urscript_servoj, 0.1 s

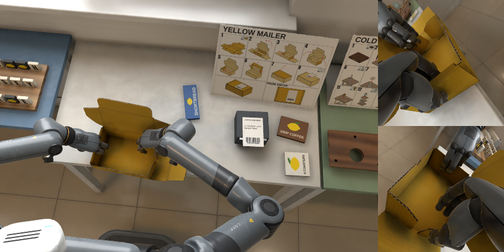R joints 36 56 -56 114 80 -52 -31, 470 -79 71, -3 1 -100, 12 99 0, 36, tips 17 20 124, 26 73 124, 6 73 124, -13 40 67. L joints 50 71 -80 117 91 -30 -49, 461 135 43, 15 -3 -99, 1 100 -3, 6, tips 16 -44 122, 25 -65 124, 6 -68 123, -14 -41 53. Torso joints 629. Base. Camera 88 -239 1298, 37 3 -93, 10 -99 1
servoj([0.6367, 0.9835, -0.9840, 1.9854, 1.4007, -0.9093, -0.5352]) # right
rq_move(159) # right
set_thumb([0.017, 0.020, 0.124]) # right
set_index([0.026, 0.073, 0.124]) # right
set_middle([0.006, 0.073, 0.124]) # right
set_ring([-0.013, 0.040, 0.067]) # right
servoj([0.8750, 1.2422, -1.3972, 2.0462, 1.5895, -0.5151, -0.8551]) # left
rq_move(238) # left
set_thumb([0.016, -0.044, 0.122]) # left
set_index([0.025, -0.065, 0.124]) # left
set_middle([0.006, -0.068, 0.123]) # left
set_ring([-0.014, -0.041, 0.053]) # left
set_torso([0.629])
set_base([0.000, 0.000, 0.0000])

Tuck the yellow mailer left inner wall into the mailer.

servoj([0.6047, 1.0328, -0.9636, 2.0744, 1.2885, -0.8743, -0.3416]) # right
set_thumb([0.016, 0.020, 0.124]) # right
servoj([0.8803, 1.1980, -1.4090, 1.9919, 1.6221, -0.5595, -0.8654]) # left
rq_move(255) # left
set_thumb([0.018, -0.056, 0.117]) # left
set_index([0.024, -0.059, 0.122]) # left
set_middle([0.006, -0.066, 0.123]) # left
set_ring([-0.014, -0.043, 0.057]) # left
set_torso([0.628])
set_base([0.000, 0.000, 0.0001])
